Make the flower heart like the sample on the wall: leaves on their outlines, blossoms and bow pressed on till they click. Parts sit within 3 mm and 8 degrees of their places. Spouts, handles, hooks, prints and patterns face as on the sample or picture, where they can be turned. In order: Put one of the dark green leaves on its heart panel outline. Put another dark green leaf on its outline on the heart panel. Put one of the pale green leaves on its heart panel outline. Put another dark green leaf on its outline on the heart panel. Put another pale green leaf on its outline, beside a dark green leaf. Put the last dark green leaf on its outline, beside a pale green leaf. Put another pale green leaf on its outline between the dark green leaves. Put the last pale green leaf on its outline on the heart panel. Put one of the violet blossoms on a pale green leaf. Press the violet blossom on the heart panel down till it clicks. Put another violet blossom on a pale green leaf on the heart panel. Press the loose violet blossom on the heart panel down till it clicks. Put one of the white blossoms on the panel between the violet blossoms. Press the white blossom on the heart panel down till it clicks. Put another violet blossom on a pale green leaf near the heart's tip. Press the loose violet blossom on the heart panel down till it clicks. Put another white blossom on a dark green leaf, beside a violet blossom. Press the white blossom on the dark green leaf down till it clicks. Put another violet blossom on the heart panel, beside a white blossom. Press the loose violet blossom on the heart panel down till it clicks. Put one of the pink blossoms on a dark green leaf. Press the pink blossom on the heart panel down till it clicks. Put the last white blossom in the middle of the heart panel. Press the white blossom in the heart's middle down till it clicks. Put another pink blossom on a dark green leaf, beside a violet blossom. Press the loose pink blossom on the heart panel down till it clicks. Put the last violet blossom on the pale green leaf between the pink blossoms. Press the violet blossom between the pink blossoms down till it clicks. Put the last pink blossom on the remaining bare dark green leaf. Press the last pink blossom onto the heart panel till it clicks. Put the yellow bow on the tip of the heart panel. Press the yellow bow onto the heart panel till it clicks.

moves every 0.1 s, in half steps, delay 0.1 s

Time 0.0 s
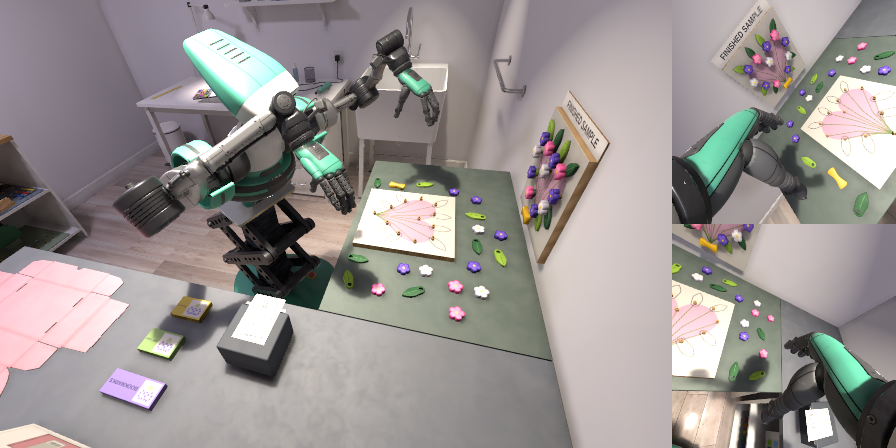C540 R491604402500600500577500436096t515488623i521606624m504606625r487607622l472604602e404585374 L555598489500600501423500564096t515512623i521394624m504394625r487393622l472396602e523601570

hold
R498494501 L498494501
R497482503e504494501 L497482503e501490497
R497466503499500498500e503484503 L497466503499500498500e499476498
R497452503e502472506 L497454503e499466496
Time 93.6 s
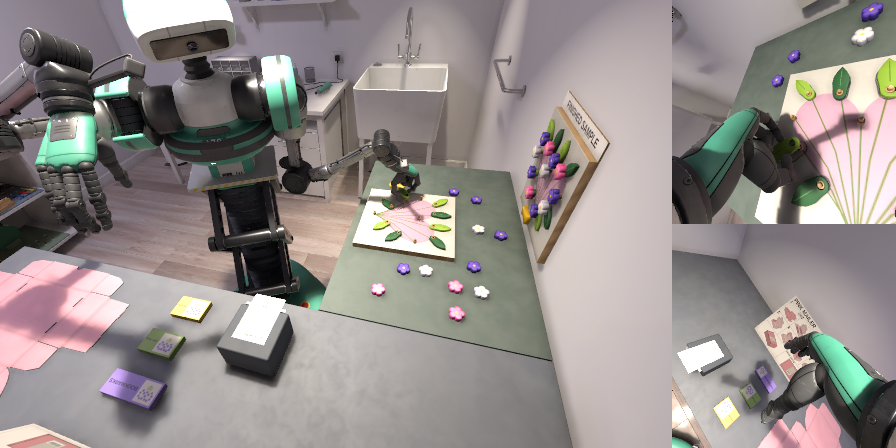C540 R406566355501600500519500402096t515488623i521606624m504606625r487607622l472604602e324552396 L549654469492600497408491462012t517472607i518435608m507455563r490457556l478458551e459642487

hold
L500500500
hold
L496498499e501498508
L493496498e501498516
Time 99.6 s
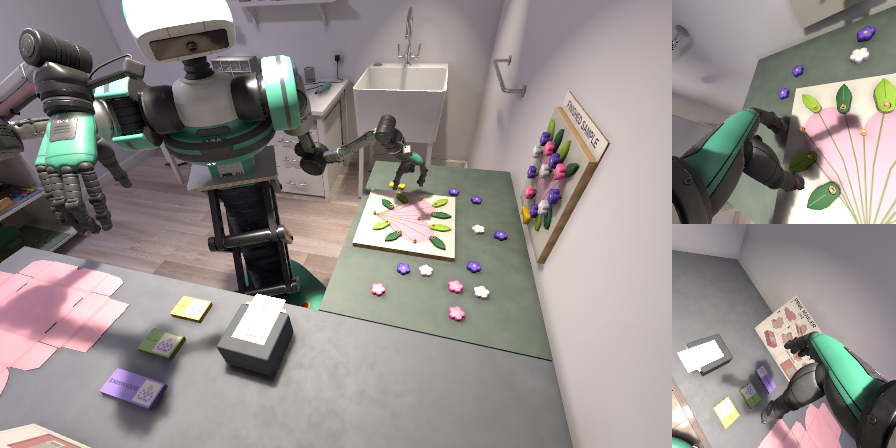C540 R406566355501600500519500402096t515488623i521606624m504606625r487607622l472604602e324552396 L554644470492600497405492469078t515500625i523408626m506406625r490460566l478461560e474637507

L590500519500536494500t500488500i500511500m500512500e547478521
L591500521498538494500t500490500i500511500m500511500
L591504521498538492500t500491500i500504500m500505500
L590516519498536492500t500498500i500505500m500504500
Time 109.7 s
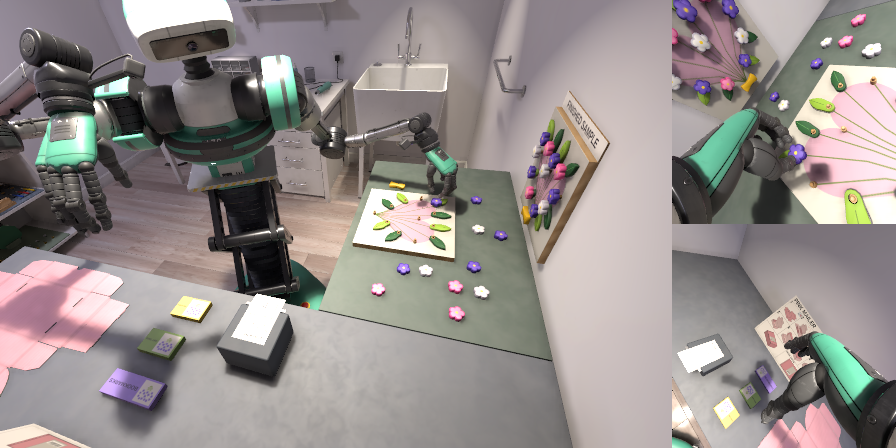C540 R406566355501600500519500402096t515488623i521606624m504606625r487607622l472604602e324552396 L573645457500600500431500572019t515470624i524436625m506436625r490460566l478461560e491627516

Lt500525502i496473502m499518477
Lt500536500i493465499m500520459
Lt500533497i494470496m501512458
Li494483496m501502476
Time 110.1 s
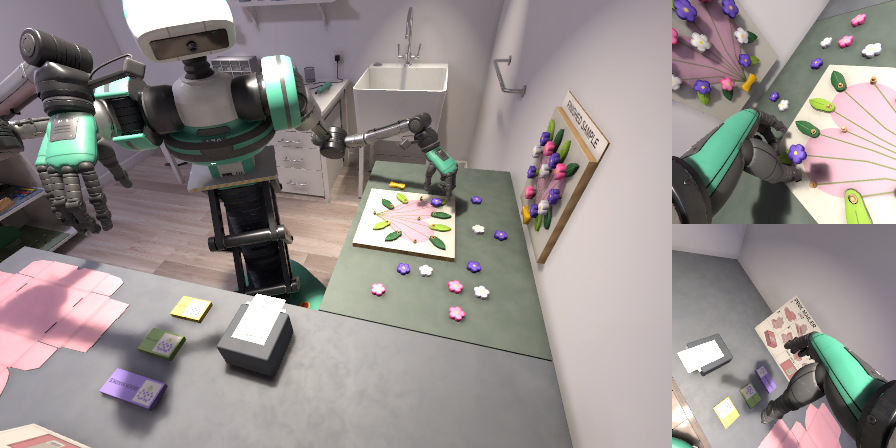C540 R406566355501600500519500402096t515488623i521606624m504606625r487607622l472604602e324552396 L573645457500600500431500572052t515498626i519405627m506457594r490460566l478461560e491627516

Lm500500490
Li498498499m500500495
Lm500500496
L502500499500498500500t500495501i500505501
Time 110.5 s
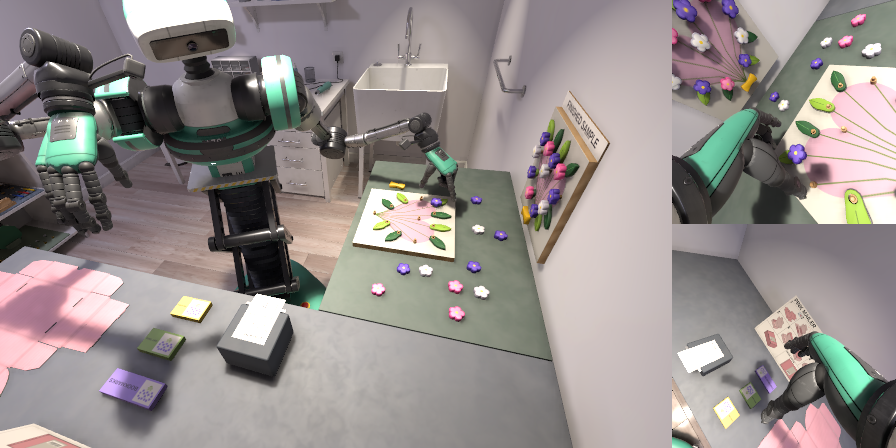C540 R406566355501600500519500402096t515488623i521606624m504606625r487607622l472604602e324552396 L573645457500600500431500572071t515512623i515395624m506457576r490460566l478461560e491627516

L504500499500496500500t500489501i500511501
L508500493499490503500t500485501i500515500
L517500486496480506500t500487497i500514494
L525500479494470506500t500489491i500514486
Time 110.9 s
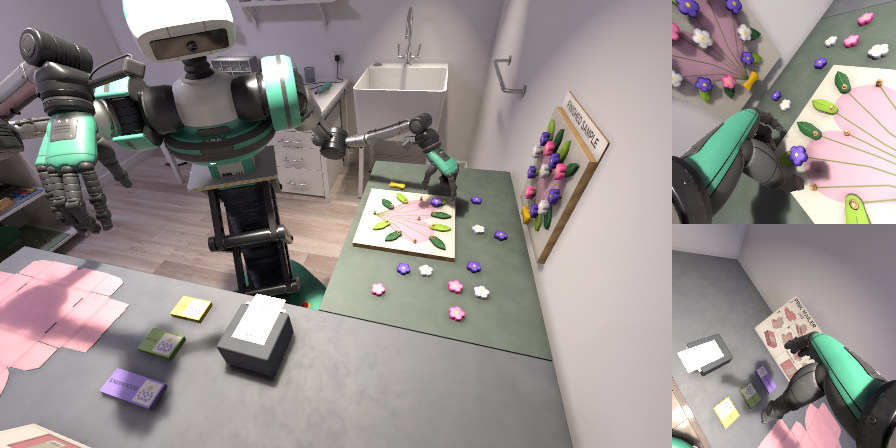C540 R406566355501600500519500402096t515488623i521606624m504606625r487607622l472604602e324552396 L575645456499600499427500569052t515499624i515408625m506457575r490460566l478461560e492627515

L529500478494466506500t501487483i501512484
L528500476492464507500i502510488
L528500476491464505500t501490490i502510495
L528500476491464505500t501489496i501510499
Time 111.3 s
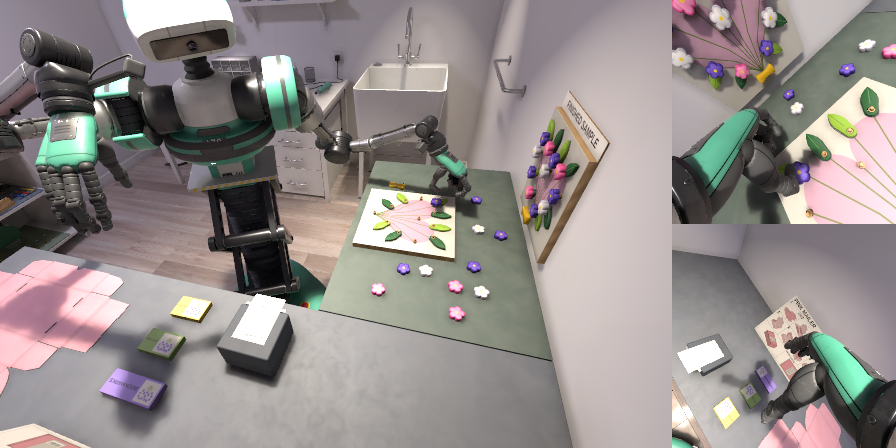C540 R406566355501600500519500402096t515488623i521606624m504606625r487607622l472604602e324552396 L580645451495600492413499549029t516485609i516424608m506457575r490460566l478461560e495628510

L528500476491462505500t501490498i501512500
L528500476491462505500t501490499i500505500
L528500476490464503500i501505500
L528500476490464501500t500495500
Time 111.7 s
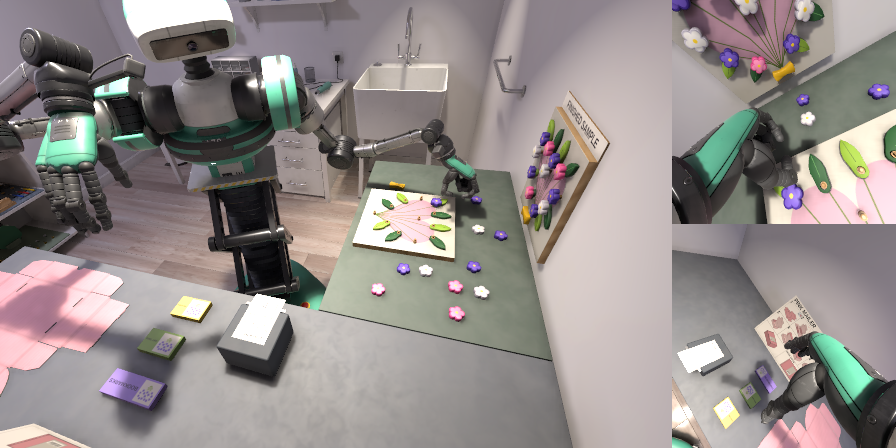C540 R406566355501600500519500402096t515488623i521606624m504606625r487607622l472604602e324552396 L587645446494598484403498524012t517473606i517435608m506457574r490460566l478461560e498630502

L528500476490464501500t499503500i500502499
L526500477490464501500t500502499i501505498m500500498r500500499l500500499
L526500477490464501500t501500500i500501500m500499500r500500501l501500500
L526502475490464501500t500499500i500501500r500499500e511500467
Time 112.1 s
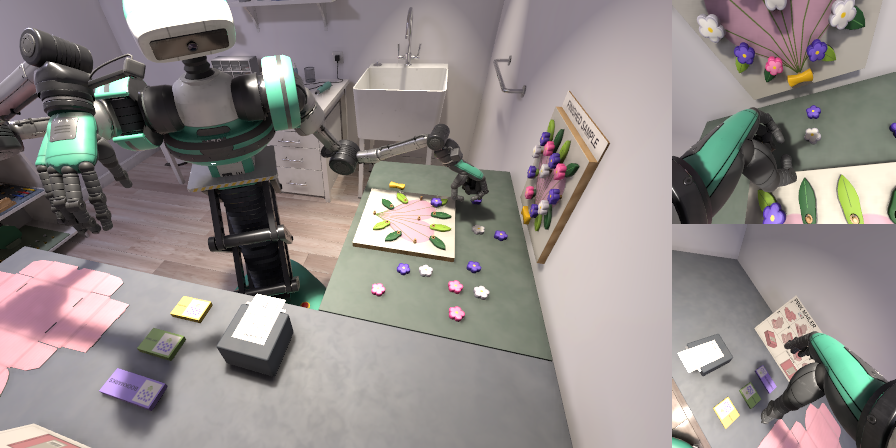C540 R406566355501600500519500402096t515488623i521606624m504606625r487607622l472604602e324552396 L592645442498597476400498501011t517473606i518437607m506457574r490460566l478461559e500631495

L526500475491464499500t500496499i500503499m500500499r500499498l500500499
L526500477491464497500t500498500i500499500m500500501r500499500l500501500
L526500475491462497500t500498500i500502500m500500499l500500499
L526502475491462497500i499498501m500500501r500501501l500500501
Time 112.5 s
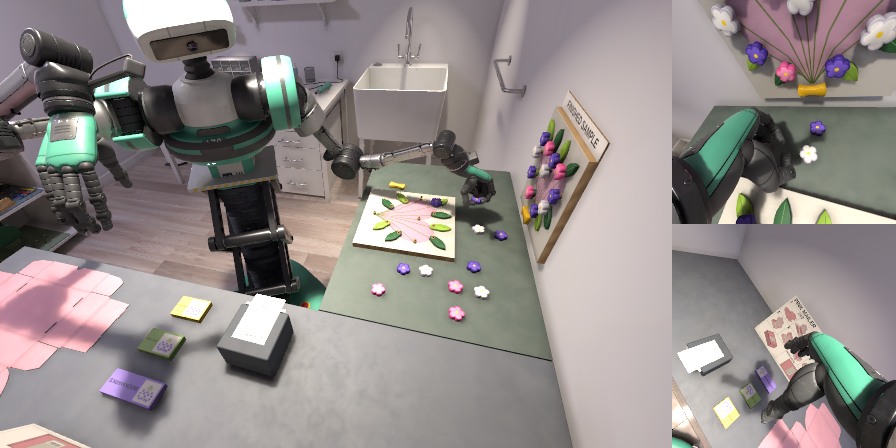C540 R406566355501600500519500402096t515488623i521606624m504606625r487607622l472604602e324552396 L599645436507595468404498472006t517469606i518439607m506457574r490459565l479461559e503631487

L526500475491464497500t500500501
L526500475491464497500
L526500475490464495500
L523502474492464494500
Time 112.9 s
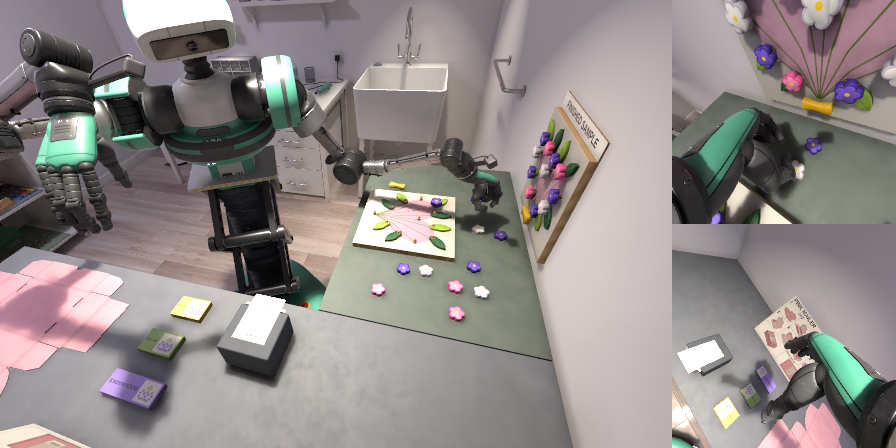C540 R406566355501600500519500402096t515488623i521606624m504606625r487607622l472604602e324552396 L605645431518592465415497448007t517469607i518438607m506457574r490460566l478461560e504630478

L523502474492464494500
L525512473492462494500
L525528473493462492500
L523540474493466492500
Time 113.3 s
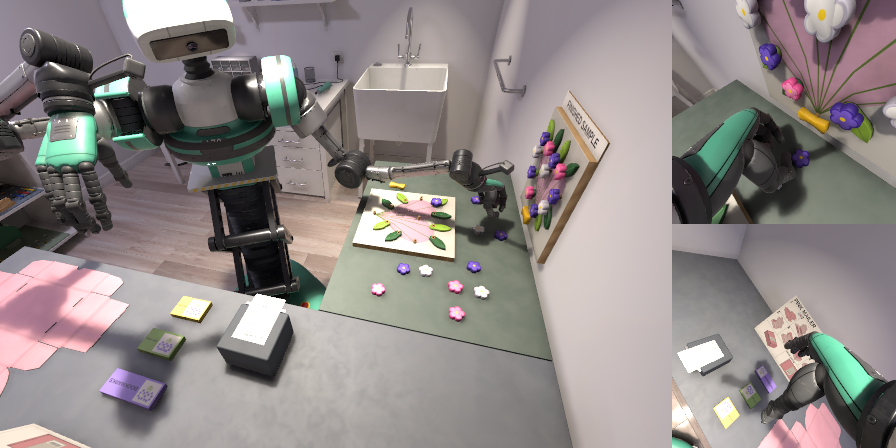C540 R406566355501600500519500402096t515488623i521606624m504606625r487607622l472604602e324552396 L611647425532588466431496427007t517469607i518438607m506457574r490460566l478461560e506627468

L520542477494468494500
L515538482496474493500
L509530489498484494500
L504524494499492498500
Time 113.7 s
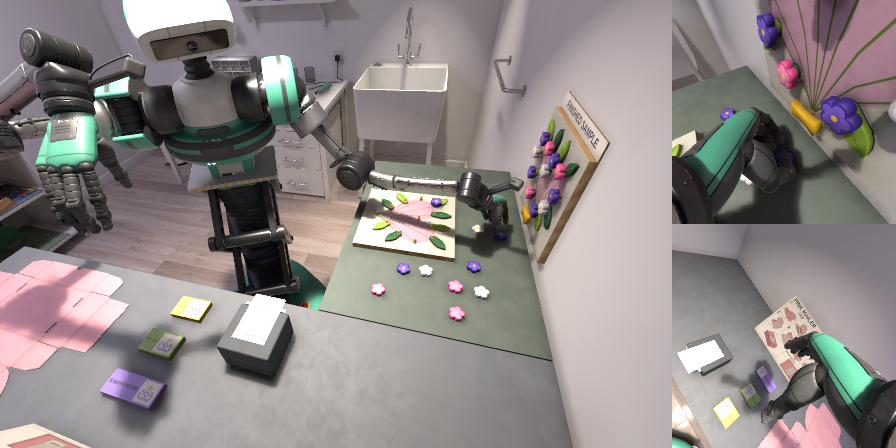C540 R406566355500600500519500402096t515488623i521606624m504606625r487607622l472604602e324552396 L615655421543585470447497415007t517469607i518438607m506457574r490460566l478461560e508623459

L502514499
L500510500
hold
L500502500
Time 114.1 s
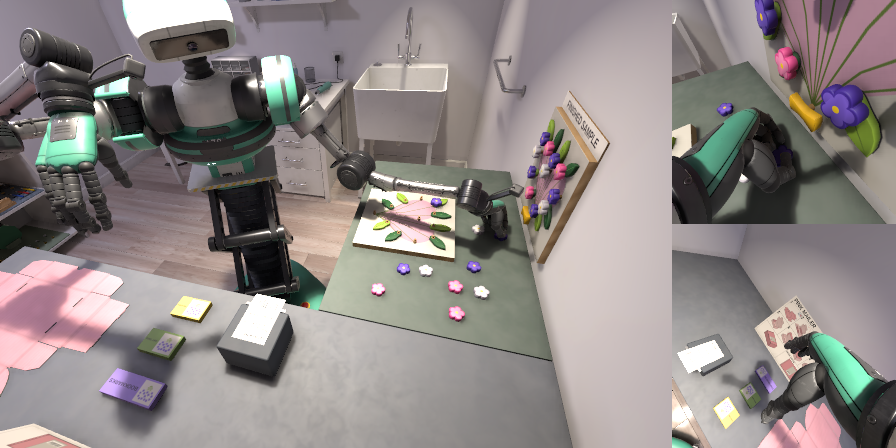C540 R406566355501600500519500402096t515488623i521606624m504606625r487607622l472604602e324552396 L616658421544585471449497414007t517469607i518438607m506457574r490460566l478461560e509622458

hold
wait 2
L515502489
L529504478
L524504482
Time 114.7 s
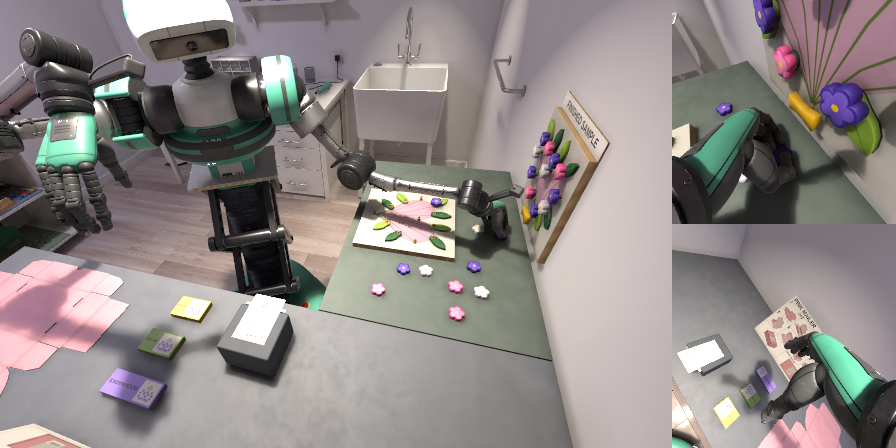C540 R406566355501600500519500402096t515488623i521606624m504606625r487607622l472604602e324552396 L617659420544585471449497414007t517469607i518438607m506457574r490460566l478461560e510621457

L510506493
L500512500
L498514501
L498518501
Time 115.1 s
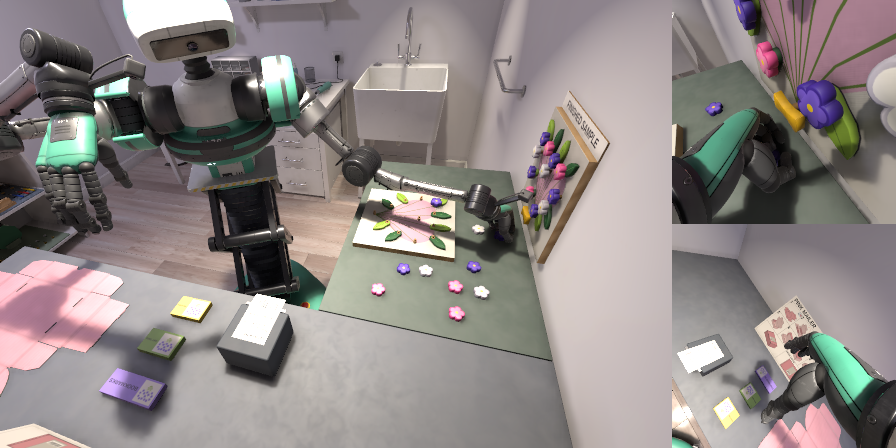C540 R406566355500600500519500402096t515488623i521606624m504606625r487607622l472604602e324552396 L620660418544585471449497414007t517469607i518438607m506457574r490460566l478461560e513616454

L498514501
L493510504
L488510508r500499501
L484510509r500499502
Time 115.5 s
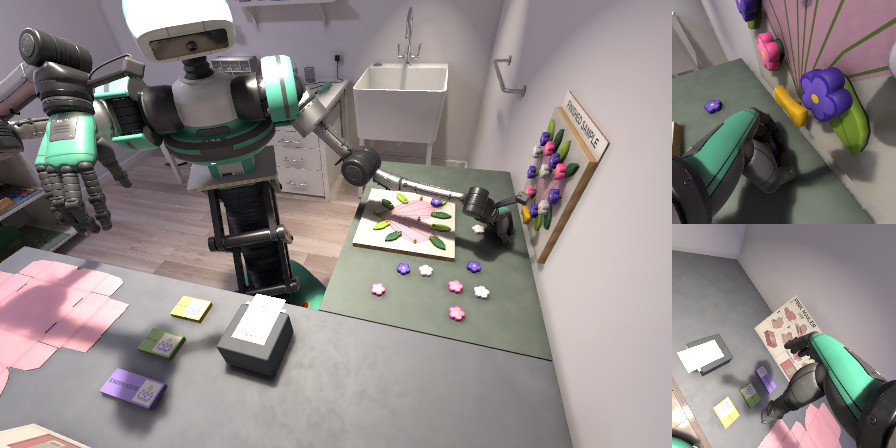C540 R406566355501600500519500402096t515488623i521606624m504606625r487607622l472604602e324552396 L620662419544585471449497414007t517469607i518438607m506457574r490460565l478461560e512617455

L484508509
Lt499499499
hold
hold
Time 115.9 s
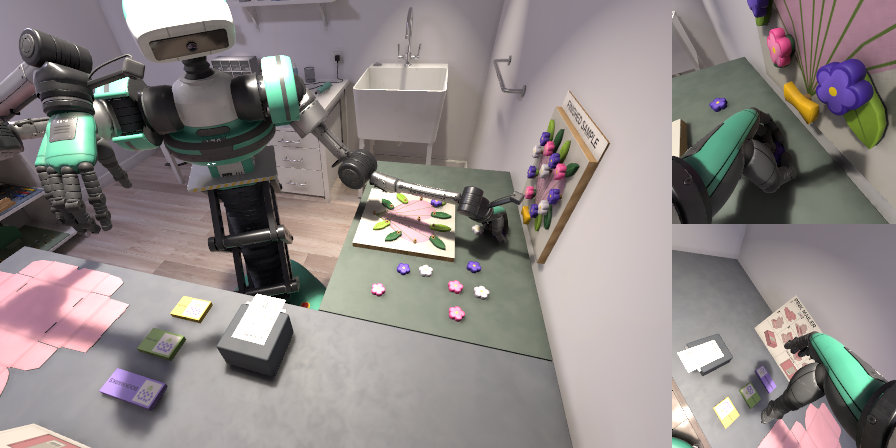C540 R406566355501600500519500402096t515488623i521606624m504606625r487607622l472604602e324552396 L617662420544585471449497414008t518470607i518438608m506457574r490459566l478461560e510620457

Lm500500501
Lt499498499
L500502500m500499501r500501501
L500498500m500499501
L500488500
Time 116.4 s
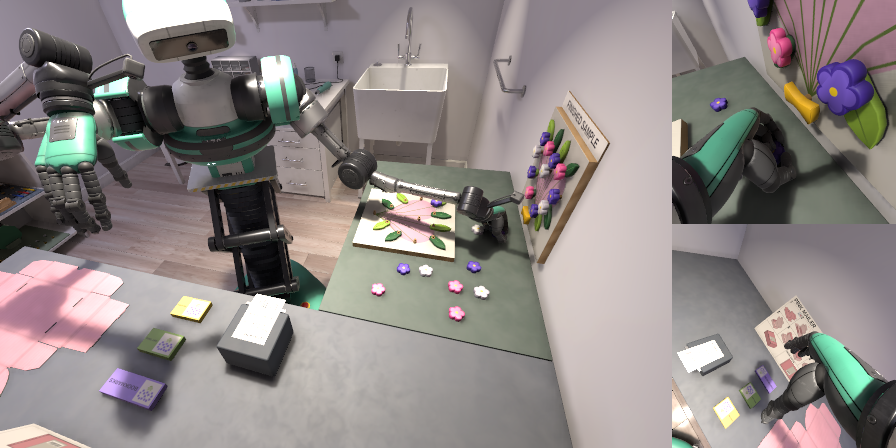C540 R406566355501600500519500402096t515488623i521606624m504606625r487607622l472604602e324552396 L617662420544585471449497414008t518469607i518437608m506456574r490460566l478461560e510620457

L500476500t499498499
L500458500t500500499
L501446502t500501500r500500499
L503440501
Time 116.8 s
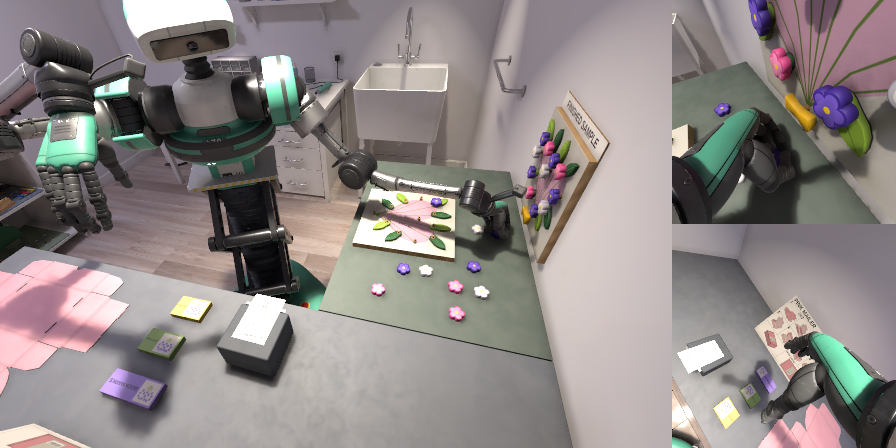C540 R406566355500600500519500402096t515488623i521606624m504606625r487607622l472604602e324552396 L617656420544585471449497414006t517468606i518437608m506456575r490460567l478461560e510621457

L502442499e509494503
L500456500e508496504
L500472500
hold
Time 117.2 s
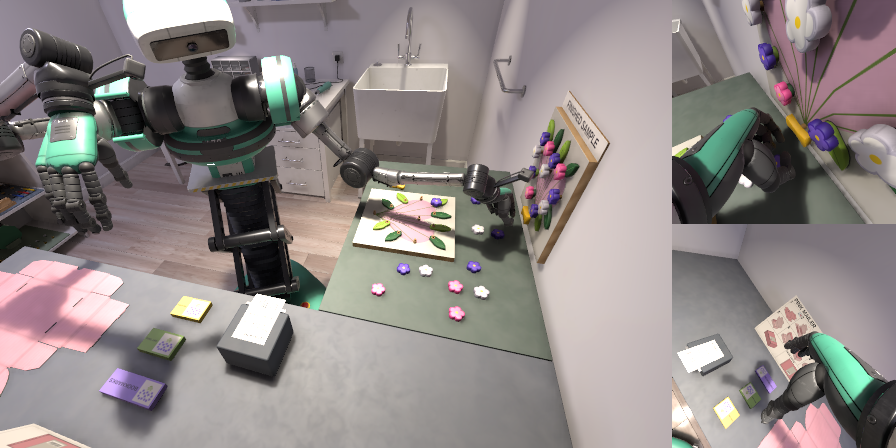C540 R406566355500600500519500402096t515488623i521606624m504606625r487607622l472604602e324552396 L617646420544585471449497414007t517469606i518437608m506456575r490460566l478461560e511620457

hold
L500500500
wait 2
Lt501503504i499496506m500500503
Lt501514514i499484515m499499519
Lt502530518i500469517m498479541
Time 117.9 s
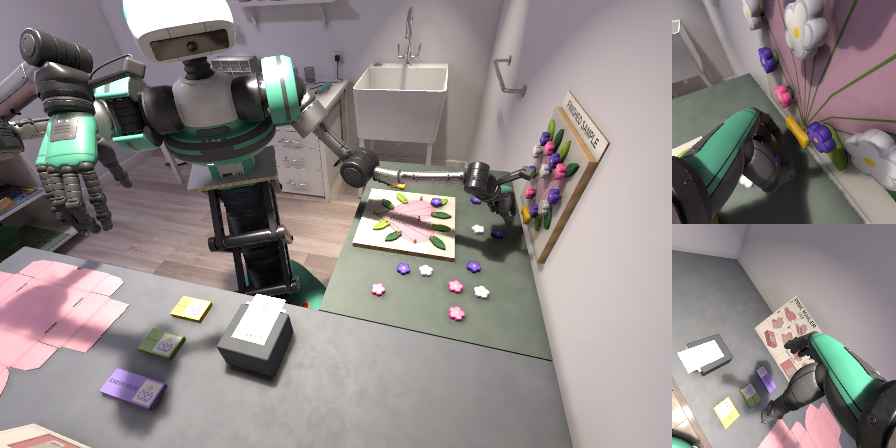C540 R406566355501600500519500402096t515488623i521606624m504606625r487607622l472604602e324552396 L617645420544585471449497414008t517469607i517436609m506456575r490460566l478461560e511619457

Lt497538513i506464510m497449546
Lt499530505i505477503m499441531
Lt498515499i506488499m502457511
Lt499506498i503496499m503479500
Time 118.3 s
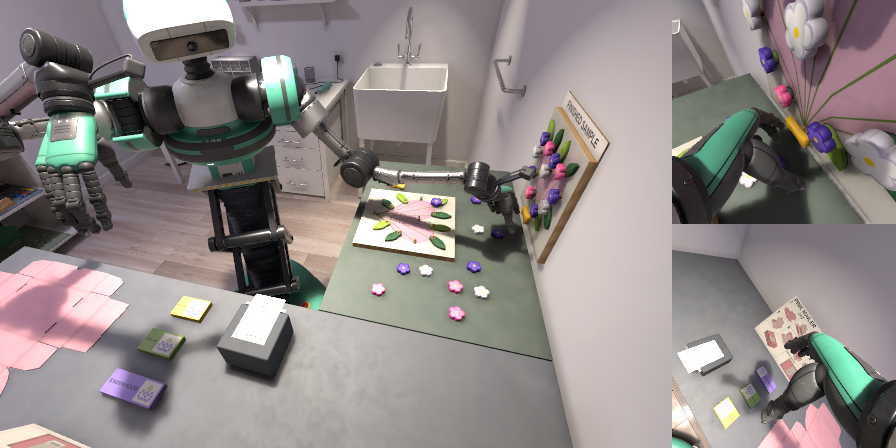C540 R406566355501600500519500402096t515488623i521606624m504606625r487607622l472604602e324552396 L617645420544585471449497414085t516506625i521398625m504414625r490460566l478461560e511619457

Lm502493499
hold
hold
hold
hold
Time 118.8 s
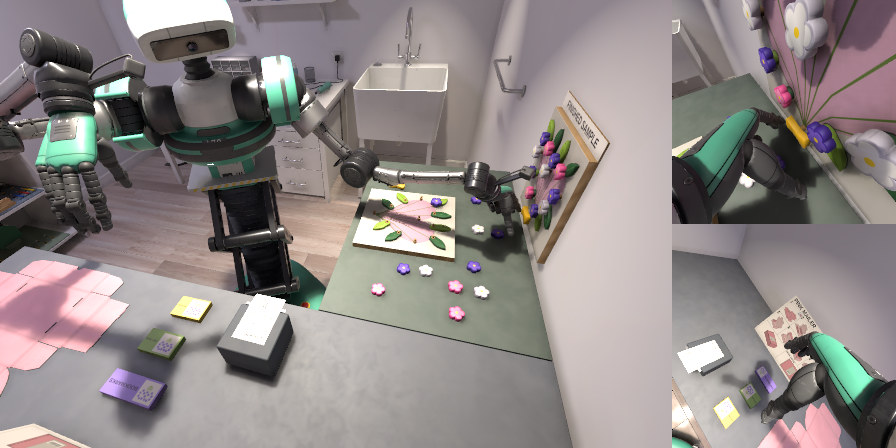C540 R406566355501600500519500402096t515488623i521606624m504606625r487607622l472604602e324552396 L617645420544585471449497414096t515512623i524394624m506394625r490460566l478461560e511619457

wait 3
L491498505500502500500t500490502i500503501m500504500
L478498511501504504500t500485502i500509501m500509500
L448500523507512508500t500483501i500512501m500513500
L421498536511518513500t500487500i500512500m500512500
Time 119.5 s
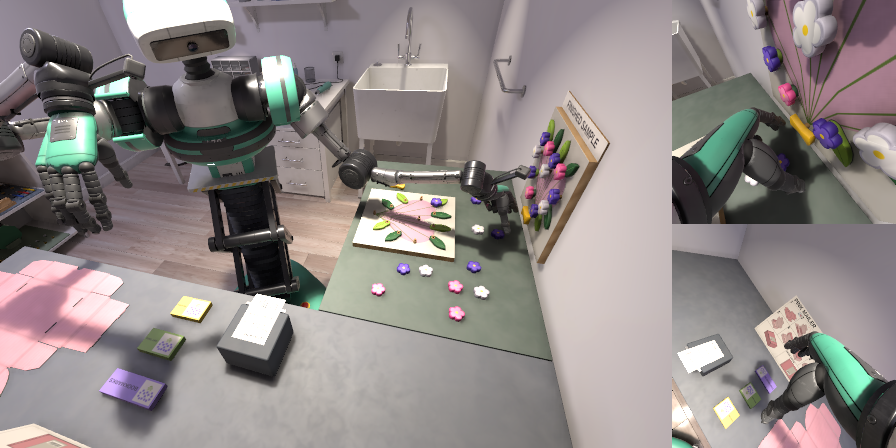C540 R406566355500600500519500402096t515488623i521606624m504606625r487607622l472604602e324552396 L614645421542586470447496415087t515502624i524401626m506400625r490460566l478461560e510621458

L408498542514522519500t499489500i500510500m500512500
L414496540517524520500t499491500i500511500m500512500
L434498530519526519500t500489500i500511500m500512500
L457498518519526519500t500493500i500510500m500512500
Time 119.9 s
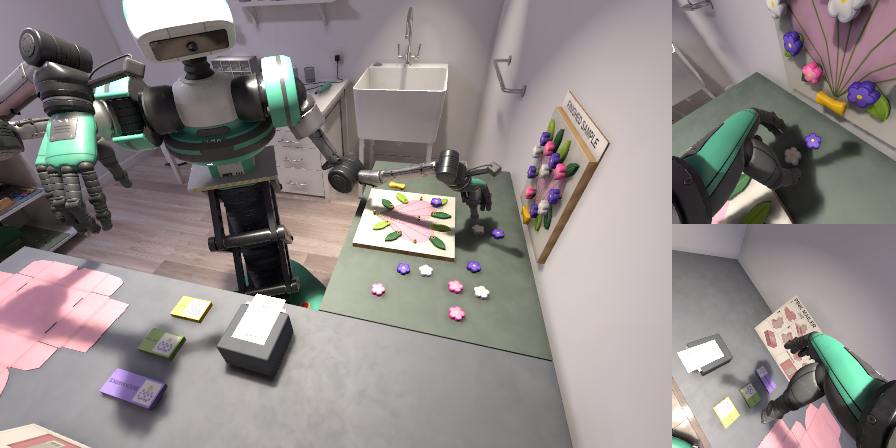C540 R406566355501600500519500402096t515488623i521606624m504606625r487607622l472604602e324552396 L595645429527593474435498424058t515488624i524415626m506415625r490460566l478461560e501631467

L487498506521526519500i500504500m500505500
L515500493520526517500t500498500i500505500m500504500
L542508480520524517500t500498500i500502500m500501500
L562516472521524514500t501500500i500503500m500502500
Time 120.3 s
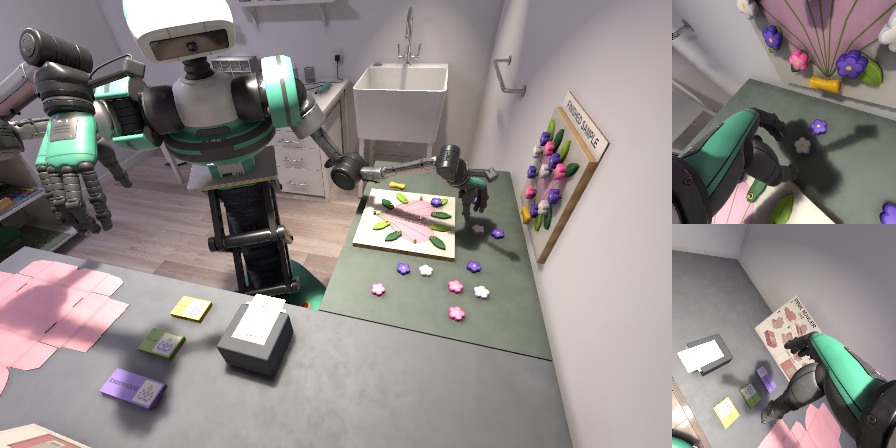C540 R406566355501600500519500402096t515488623i521606624m504606625r487607622l472604602e324552396 L594645429511598485422499437044t515482624i524423626m506423625r490460566l478461560e503630470

L573528466520524510500t500497500i500502500m500502500
L573536466518520509500t500501500i500501500m500501500
L555534476510514505500t499500500
L533526485505508503500t500501500
